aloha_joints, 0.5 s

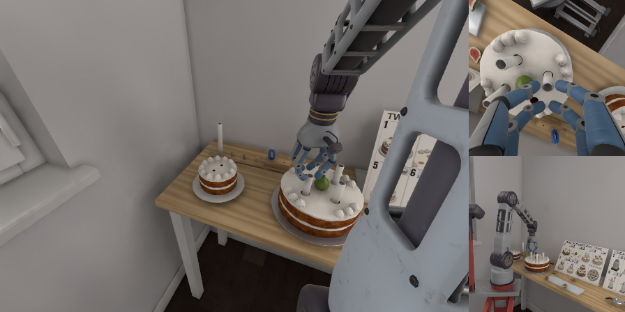R joints 35 3 127 -1 50 -106, 624 -218 162, 0 -2 -100, 31 95 -2, 22, tips 18 -17 147, 18 21 147, -18 10 144, -18 -10 144. Torso joints 297. Base. Head -26 34. Camera 323 152 507, 74 -36 -57, -43 -90 0
[0.604, 0.045, 2.208, -0.018, 0.874, -1.844, 0.17, 0.018, -0.017, 0.147, 0.018, 0.021, 0.147, -0.018, 0.010, 0.144, -0.018, -0.010, 0.144, 0.297, 0.000, 0.000, 0.000, -0.449, 0.602]

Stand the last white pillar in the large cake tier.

[0.604, 0.022, 2.181, -0.017, 0.925, -1.845, 0.25, 0.018, -0.024, 0.147, 0.018, 0.024, 0.147, -0.018, 0.024, 0.146, -0.018, -0.023, 0.147, 0.297, 0.000, 0.000, 0.000, -0.449, 0.602]
